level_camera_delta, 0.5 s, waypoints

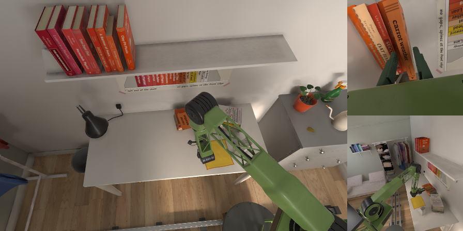R 129 1227 628, -29 2 96, -1 -100 2, 38. Base. Camera 2093, -1 87 50, 100 2 0

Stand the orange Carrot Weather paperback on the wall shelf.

R493500524500500500500 B500500500
